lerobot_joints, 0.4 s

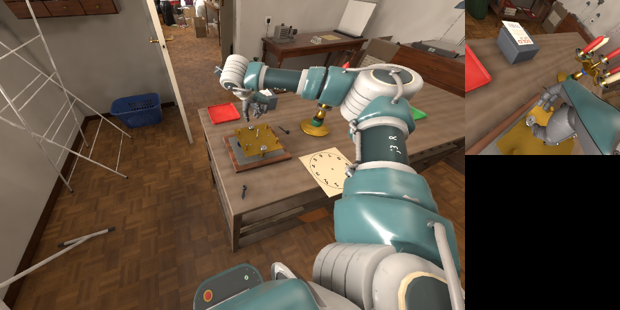R joints 103 47 -102 95 -115 103 -66, 585 -279 973, -1 0 -100, 34 -94 0, 32, tips 15 23 124, 24 71 125, 6 70 125, -10 40 66, -21 39 60. Torso joints 636. Base. Head -20 50. Camera 126 -30 1353, 60 -22 -77, -34 -94 0
{"j1.pos": 102.8, "j2.pos": 47.3, "j3.pos": -102.2, "j4.pos": 95.2, "j5.pos": -115.0, "j6.pos": 103.1, "j7.pos": -66.0, "grip.pos": 33, "thumb_x.pos": 14.6, "thumb_y.pos": 23.3, "thumb_z.pos": 124.0, "index_x.pos": 23.9, "index_y.pos": 70.5, "index_z.pos": 125.5, "middle_x.pos": 6.4, "middle_y.pos": 70.2, "middle_z.pos": 125.5, "ring_x.pos": -9.7, "ring_y.pos": 40.2, "ring_z.pos": 65.8, "little_x.pos": -20.9, "little_y.pos": 38.7, "little_z.pos": 59.8, "t1.pos": 636.4, "forward.pos": 0.0, "left.pos": 0.0, "turn_left.pos": 0.0, "pan.pos": -19.9, "tilt.pos": 50.1}

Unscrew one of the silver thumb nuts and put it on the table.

{"j1.pos": 102.4, "j2.pos": 41.4, "j3.pos": -106.8, "j4.pos": 87.1, "j5.pos": -107.3, "j6.pos": 108.1, "j7.pos": -48.9, "grip.pos": 34, "thumb_x.pos": 14.8, "thumb_y.pos": 22.7, "thumb_z.pos": 124.9, "index_x.pos": 23.9, "index_y.pos": 70.6, "index_z.pos": 125.5, "middle_x.pos": 6.4, "middle_y.pos": 70.2, "middle_z.pos": 125.5, "ring_x.pos": -9.8, "ring_y.pos": 40.4, "ring_z.pos": 65.4, "little_x.pos": -20.7, "little_y.pos": 38.7, "little_z.pos": 59.8, "t1.pos": 636.4, "forward.pos": -0.1, "left.pos": 0.0, "turn_left.pos": 0.0, "pan.pos": -19.9, "tilt.pos": 50.0}
